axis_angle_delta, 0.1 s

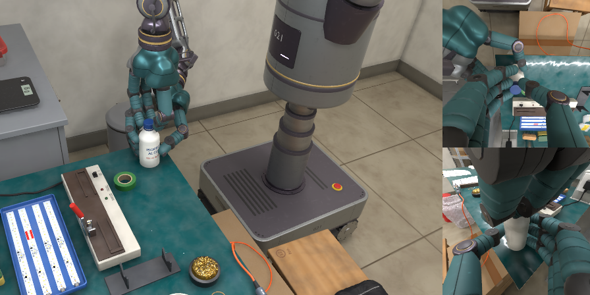R 712 133 61, 61 72 -34, 76 -65 0, 53, tips 0 -41 231, 37 36 234, 0 41 234, -37 39 234. L 700 140 156, 0 1 -100, -1 100 1, 12, tips 0 19 230, 37 -7 232, 0 -21 234, -37 -20 234. Camera 1103 1085 907, -43 -64 -63, -87 49 9

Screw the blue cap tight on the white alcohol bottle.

right position: 0.0 0.1 -0.1; rotation: 0.32 0.12 0.94 0.1; gripper: 3.8; thumb: 0.0 2.0 -0.6; index: 0.0 -1.0 -0.3; middle: 0.0 -1.1 -0.3; ring: 0.0 -1.2 -0.3
left position: 0.0 0.3 0.0; rotation: 0.00 0.01 -1.00 9.5; gripper: 0.0; thumb: 0.0 -1.6 -0.7; index: 0.0 0.4 -0.2; middle: 0.0 1.1 -0.4; ring: 0.0 1.2 -0.4
